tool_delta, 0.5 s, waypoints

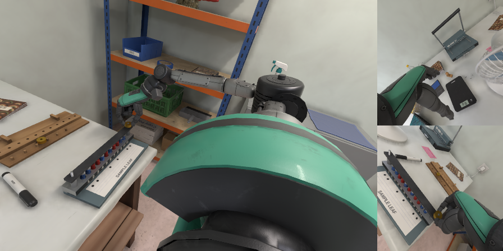R -136 385 527, -1 100 -1, -100 -1 -9, 7, tips 13 32 123, 16 63 124, 6 45 63, -10 43 56, -22 42 51. L -470 91 -188, 0 100 0, 95 0 -32, 96, tips 15 12 123, 21 -106 124, 4 -106 125, -13 -107 122, -28 -104 102. Base. Head -72 30. Camera 1224, 12 55 83, 98 -22 0

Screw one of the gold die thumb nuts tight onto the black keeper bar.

R499501501500499511493t513541477i508461478m500500500r500500500l500500500 L500499500499500500500 B500500499 E500500
